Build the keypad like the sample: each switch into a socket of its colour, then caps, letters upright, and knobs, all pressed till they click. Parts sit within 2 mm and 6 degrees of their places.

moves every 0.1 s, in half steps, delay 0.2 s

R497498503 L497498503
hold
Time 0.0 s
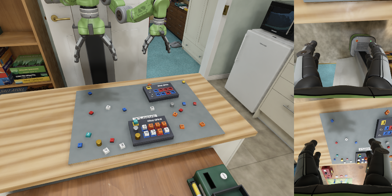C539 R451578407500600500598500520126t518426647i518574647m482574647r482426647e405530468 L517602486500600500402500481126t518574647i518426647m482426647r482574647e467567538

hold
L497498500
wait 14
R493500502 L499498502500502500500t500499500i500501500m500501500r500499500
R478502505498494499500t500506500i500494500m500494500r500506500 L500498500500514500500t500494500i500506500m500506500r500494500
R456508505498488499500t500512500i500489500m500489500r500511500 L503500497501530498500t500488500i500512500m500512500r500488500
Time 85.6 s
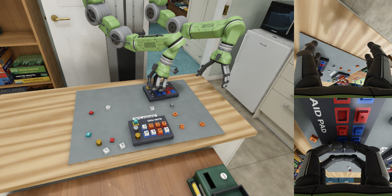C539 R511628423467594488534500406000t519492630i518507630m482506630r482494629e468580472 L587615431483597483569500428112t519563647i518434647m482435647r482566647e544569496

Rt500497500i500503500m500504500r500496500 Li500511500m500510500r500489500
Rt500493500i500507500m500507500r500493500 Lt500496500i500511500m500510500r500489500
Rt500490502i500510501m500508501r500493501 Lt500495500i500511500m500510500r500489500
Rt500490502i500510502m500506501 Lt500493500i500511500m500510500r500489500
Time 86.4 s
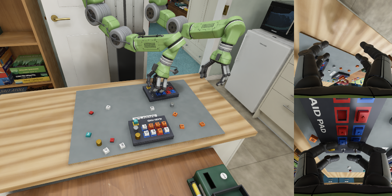C539 R511628423467594488534500406023t519480631i518518631m482517631r482483630e467580472 L587615431483597483569500428073t519548647i518459647m482458647r482541647e544569496

Rm500499500 Lt500492500i500513500m500512500r500488500
Rr500501501 Lt500489500i500513500m500513500r500487500
Lt500488499i500513499m500513499r500487499
Rr500501500 Lt500487499i500506499m500512499r500494499
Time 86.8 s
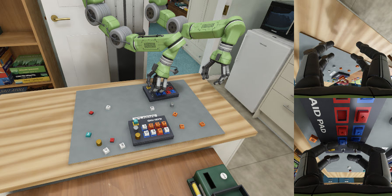C539 R511628423467594488534500406018t519483631i518517631m482517631r482483630e467580472 L587615431483597483569500428049t518538647i518473647m482471647r482527647e544569496

Lt500487500i500506500m500506500r500494500
Lt500488500m500504500
Lt500498500i500505499m500505499r500496499
Lt500488495i500520491m500521491r500480491
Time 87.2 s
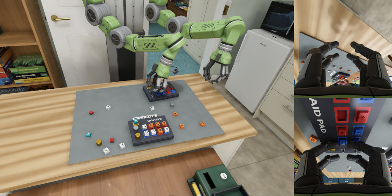C539 R511628423467594488534500406018t519483631i518517631m482517631r482484631e467580472 L587615431483597483569500428023t518522647i518483647m482483647r482517647e544569496

Lt500496500i500501500m500501500r500499500
Lt500490497i500511496m500510496r500489496
Lt500504502i500490504m500491503r500508503
Lt500503502
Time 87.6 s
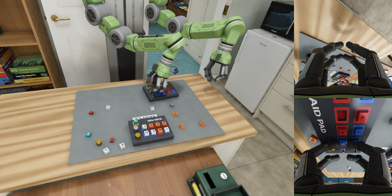C539 R511628423467594488534500406018t519483631i518517631m482517631r482484630e467580472 L587615431483597483569500428004t518513645i518493644m482492644r482508644e544569496

R498498502 Lr500508503
R498496502
R496486497500498500500
R490476488500494502500
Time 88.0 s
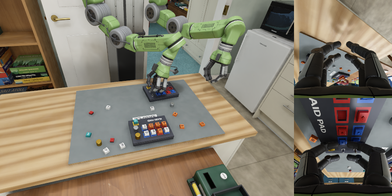C539 R511628423467594488534500406018t519483631i518517631m482517631r482484630e468580472 L587615431483597483569500428013t518515647i518486646m482486646r482514646e544569496

R477476463499482504500
R462482435497472504500
R450488413497462506500
R444492399495456507500
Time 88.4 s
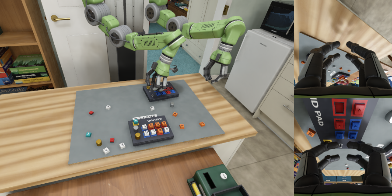C539 R508624417466593484542500409018t519483631i518517631m482517631r482484630e466579469 L587615431483597483569500428014t518515647i518485646m482485646r482515647e544569496

R443494395493452507500
R441496395493452507500
R441498395493452507500
R441500395491452504500
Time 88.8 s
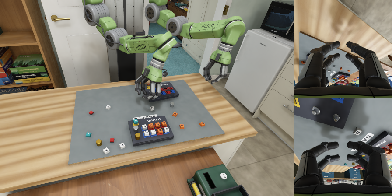C539 R497623394470591471569500428018t519483631i518517631m482517631r482484630e460581464 L587615431483597483569500428014t519515647i518485646m482485646r482515647e544569496

R441502395491450504500
R443504395489452504500
R446508400489454502500
R449508408490456500500
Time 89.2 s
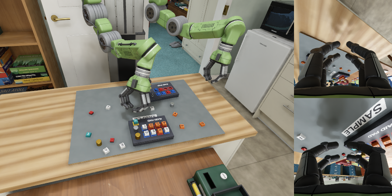C539 R485623371479588457590501457018t519483631i518517631m482517631r482484630e453583459 L587615431483597483569500428014t518515647i518485646m482485646r482515647e544569496

R453510417492460500500
R457512426492464500500
R465514440492470500500
R472518456494478499500
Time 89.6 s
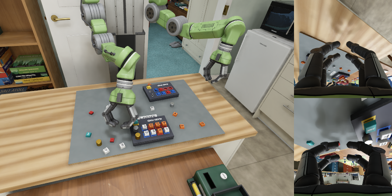C539 R475625351493585448599500486018t519483631i518517631m482517631r482484630e446582452 L587615431483597483569500428014t518515647i518485646m482485646r482515647e544569496

R485522475496486499500
R494526491
R498520500
R498512502
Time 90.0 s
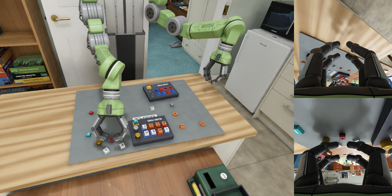C539 R471630342500583445600500501018t519483631i518517631m482517631r482484630e443582450 L587615431483597483569500428014t519515647i518485646m482485646r482515647e544569496

hold
hold
hold
hold
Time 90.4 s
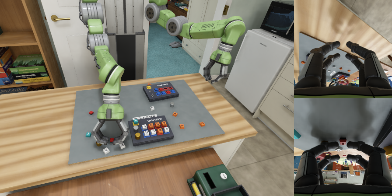C539 R470632342500583444600500501018t519483631i518517631m482517631r482484630e443582450 L587615431483597483569500428014t518515647i518485646m482485646r482515647e544569496

hold
R499498504t500502500i500498500m500498500r500502500
R499498506t500505500i500495500m500495500r500505500
Ri500495500
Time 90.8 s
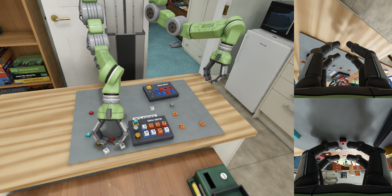C539 R470632342500583444600500500018t519483631i518517631m482517631r482484630e443582450 L587615431483597483569500428014t518515647i518485646m482485646r482515647e544569496

R500498502t500504500i500495500m500495500r500505500
Rt500499500i500499500m500495500r500505500
Rm500495500r500505500
Rm500495500r500505500
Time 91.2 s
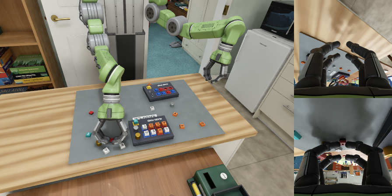C539 R471632343500583444600500500010t519487632i518513632m482511631r482490631e443582450 L587615431483597483569500428014t519515647i518485646m482485646r482515647e544569496

Rt500501499i500499499m500497500r500502500
Rt500505498i500493497m500496497r500504497
R498496502t500508496i500488494m500491494r500509494
R498488502t500510494i500485491m500488491r500512491
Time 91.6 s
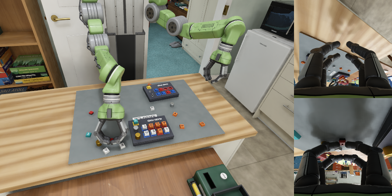C539 R471632342500583444600500500010t519486631i518512631m482507631r482493631e443582450 L587615431483597483569500428014t518515647i518485646m482485646r482515647e544569496

R501478506m500489493r500511493
R514466523500498500500t500511494i500484491m500488493r500512493
R532460543500494500500
R552462569500492500500
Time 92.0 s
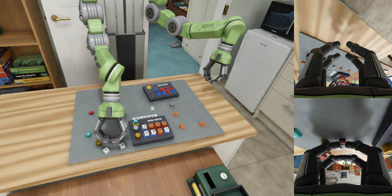C539 R471629343500583444600500501010t519487631i518512631m482506629r482494629e443583451 L587615431483597483569500428014t518515647i518485646m482485646r482515647e544569496

R566468588500490500500
R575476598500490500500
R578482601500490500500
R578486601500488500500
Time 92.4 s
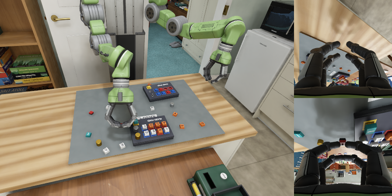C539 R486621362504583444600500508009t519487632i518512632m482506630r482494630e446587462 L587615431483597483569500428014t518515647i518485646m482485646r482515647e544569496

R578490601502488498500
R578494601502490498500
R578496603500490500500
R578498603500488500500
